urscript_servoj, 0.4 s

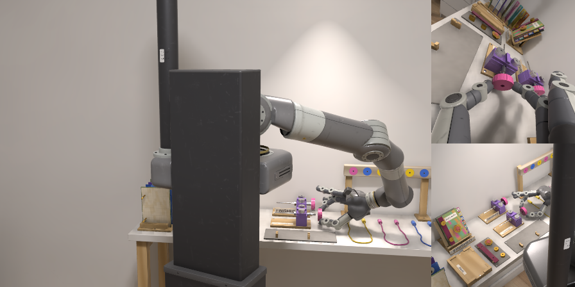R joints 47 100 50 52 -29 91 -101, 648 -25 42, -4 91 -41, 76 29 57, 37, tips 0 -32 175, 30 104 173, 0 28 178, -30 94 177. Torso joints 899. Base. Camera -1085 -597 621, 84 51 -17, 51 -86 -1
servoj([0.8203, 1.7537, 0.8800, 0.9035, -0.5004, 1.5811, -1.7558])
rq_move(194)
set_thumb([0.000, -0.032, 0.175])
set_index([0.030, 0.104, 0.173])
set_middle([0.000, 0.028, 0.178])
set_ring([-0.030, 0.094, 0.177])
set_torso([0.899])
set_base([0.000, 0.000, 0.0000])

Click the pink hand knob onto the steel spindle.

servoj([0.8187, 1.7410, 0.8783, 0.9301, -0.5005, 1.5575, -1.7464])
rq_move(219)
set_thumb([0.000, -0.019, 0.171])
set_index([0.030, 0.108, 0.170])
set_middle([0.000, 0.007, 0.171])
set_ring([-0.030, 0.095, 0.176])
set_base([0.000, 0.000, 0.0004])
